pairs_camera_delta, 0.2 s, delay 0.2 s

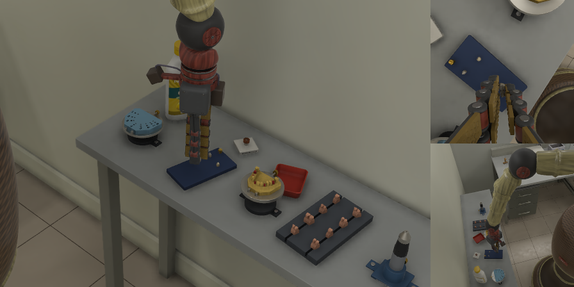R -37 18 1385, -4 78 63, -17 61 -77, 8. Camera 947, 5 -78 -63

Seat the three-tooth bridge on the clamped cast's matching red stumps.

position x=+31 y=-35 z=-47 rotation rx=+1.2 ry=-20.3 rz=-16.4 grip=-2
